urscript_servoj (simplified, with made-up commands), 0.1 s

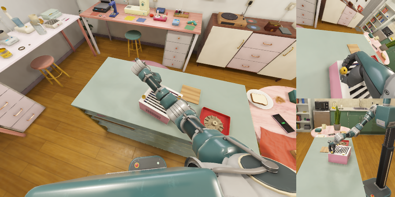R joints 43 2 -38 65 -10 -108 100, 619 -91 133, 0 1 -100, 26 -97 -1, 27, tips 12 24 124, 25 66 125, 5 67 125, -9 41 58, -22 41 52. Torso joints 832. Base. Head -5 58. Camera 123 -8 738, 53 -4 -85, -9 -100 0
servoj([0.7510, 0.0363, -0.6681, 1.1425, -0.1706, -1.8929, 1.7399])
rq_move(182)
set_thumb([0.012, 0.024, 0.124])
set_index([0.025, 0.066, 0.125])
set_middle([0.005, 0.067, 0.125])
set_ring([-0.009, 0.041, 0.058])
set_little([-0.022, 0.041, 0.052])
set_torso([0.832])
set_base([0.000, 0.000, 0.0000])
set_head([-0.0863, 1.0122])

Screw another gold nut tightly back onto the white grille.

servoj([0.7518, 0.0364, -0.6681, 1.1416, -0.1701, -1.8911, 1.7388])
rq_move(160)
set_thumb([0.014, 0.022, 0.124])
set_index([0.024, 0.073, 0.125])
set_middle([0.006, 0.072, 0.125])
set_ring([-0.010, 0.040, 0.061])
set_little([-0.021, 0.040, 0.055])
set_base([0.000, 0.000, 0.0001])
set_head([-0.0840, 1.0094])
